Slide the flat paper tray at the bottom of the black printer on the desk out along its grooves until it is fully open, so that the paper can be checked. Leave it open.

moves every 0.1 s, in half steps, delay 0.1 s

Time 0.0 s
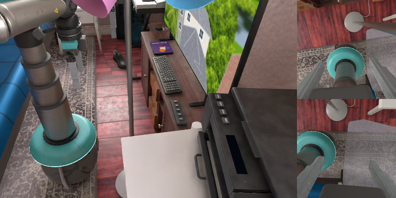C541 R447610394500600500511500401080e411544337 L470596450501600500510500401080e455543516

hold
R500504500 L500506500
R500518500e500518500 L500518500e500518500
R500534500e500536500 L500534500e500534500
R500546500e500544500 L500546500e500544500
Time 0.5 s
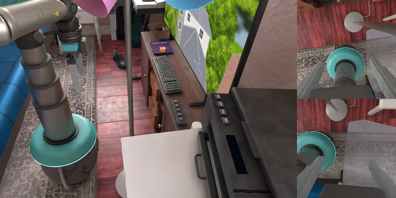C541 R447614394500600500511500401080e411548337 L470600450501600500510500401080e455547516

R500550500e500546500 L500548500e500546500
R500548500e500546500 L500548500e500546500
R500546500e500544500 L500546500e500546500
R500544500e500542500 L500544500e500544500
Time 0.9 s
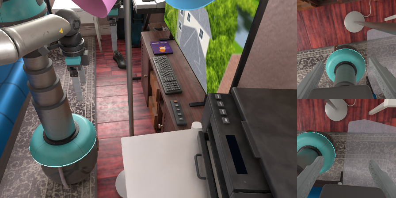C541 R447625394500600500511500401080e411558337 L470611450501600500510500401080e455557516

R500534500e500538500 L500534500e500538500
R500520500e500528500 L500520500e502526501
hold
hold
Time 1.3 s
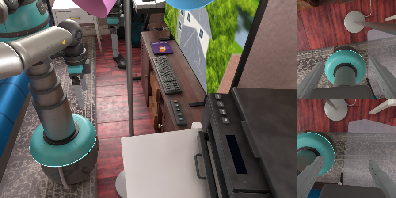C541 R447630394500600500511500401080e411564337 L470616450501600500510500401080e455563516

hold
hold
hold
R510502497501504498460
R524506494501508498460 L500500500
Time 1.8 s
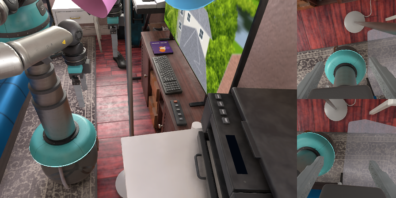C541 R447630393500600500511500401080e411564337 L470616450501600500510500401080e455563516

R545510489501514496460
R563514486505522493466
R574516481506528490500
R581516478505530487500
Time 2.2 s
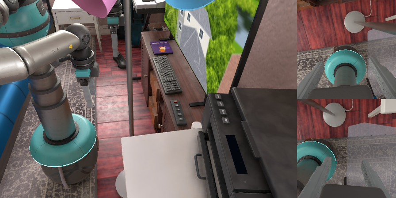C541 R458632391504600502497502400044e413569339 L470616450501600500510500401080e455563516

R581516478505532487500
R578514476507532488500
R574512475508532486500
R573512472508532486500
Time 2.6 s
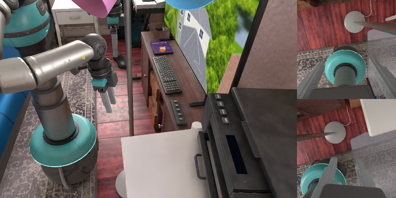C541 R476635385515599505474509404032e415575341 L470616450501600500510500401080e455563516

R570512473508530486500
R566510472508530486500
R563508471508530486500
R561508470510530485500
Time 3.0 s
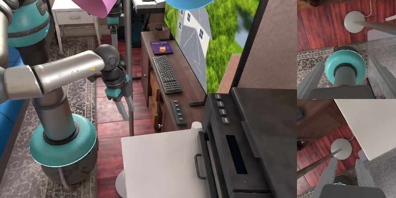C541 R491637379526596507453519414032e417579343 L470616450501600500510500401080e455563516

R558508466510530485500
R553508467510530485500
R552506466510530485500
R550506465510530485500
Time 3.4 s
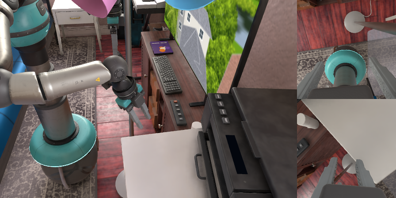C541 R504639372538592507438532429032e418583345 L470616450501600500510500401080e455563516

R549506463510530485500
R546506464512530485500
R543504461512530485500
R540504462510530485500
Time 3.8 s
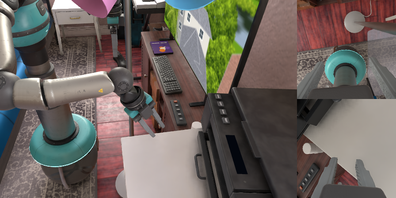C541 R514640364550587505428545448032e419586347 L470616450501600500510500401080e455563516

R538504461510528485500
R537504460512528485500
R535502458513530483500
R534502462513530483500
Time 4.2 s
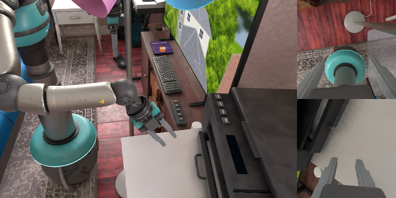C541 R523640354560580501424557469032e420590350 L470616450501600500510500401080e455563516

R532502461512528485500
R530500460512528485500
R524500464511524487500
R517500472508518490500
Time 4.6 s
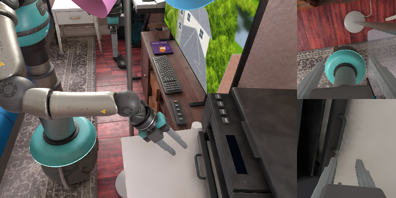C541 R530641345568573494427568492032e422593353 L470616450501600500510500401080e455563516

R513500483505512493500
R508500490504508495500
R504500495
hold
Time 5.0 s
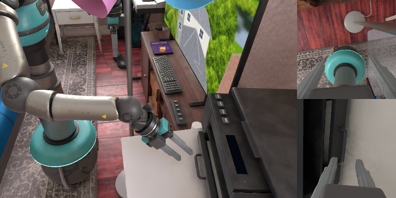C541 R532641342571570492430571501032e423594354 L470616450501600500510500401080e455563516

hold
R514508491500500500484
R530518484
R542526486
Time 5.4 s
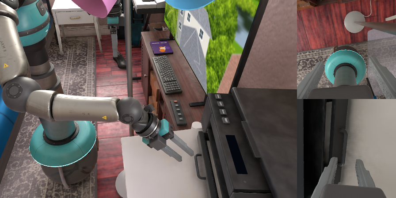C541 R534642340571570492430572501028e427595357 L470616450501600500510500401080e455563516

R541532494497498501500
R531526497
R518516498
R507508498
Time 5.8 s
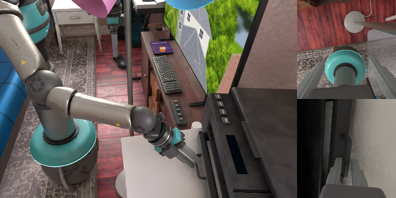C541 R542648338571570491430571500016e436594364 L470616450501600500510500401080e455563516

hold
R500500500
R500500500500500500484
hold
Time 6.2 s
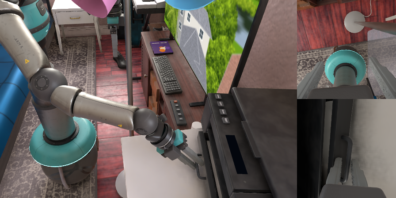C541 R542649338571570491430571500015e437594364 L470616450501600500510500401080e455563516

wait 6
R500496500
R500494500
hold
hold
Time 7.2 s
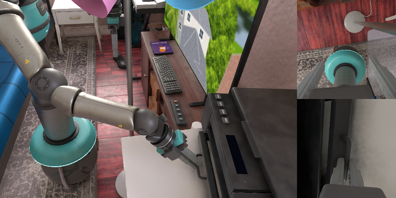C541 R542649338571570491430571500008e437594364 L470616450501600500510500401080e455563516

R489498500501500498500
R475500499
R451500498
R430502497e421504450
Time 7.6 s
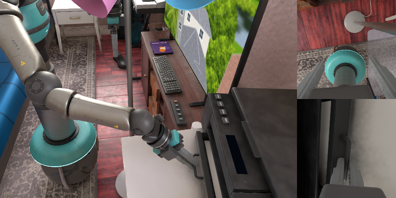C541 R537649338571569492430572501008e430596360 L470616450501600500510500401080e455563516

R412504494500502500500
R400504492
R395504488
R394506485
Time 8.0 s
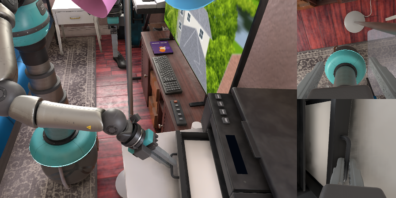C541 R518648340572569492431573500008e408594349 L470616451501600500510500401080e455563516

R395504483500504504500
R396504480
R408504478
R423504477497506503500
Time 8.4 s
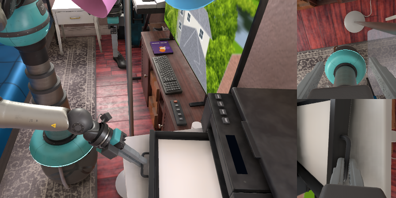C541 R497648342572569494431572500008e389587343 L470616451501600500510500401080e455563516

R439502474
R450502474
R465502474
R478502474
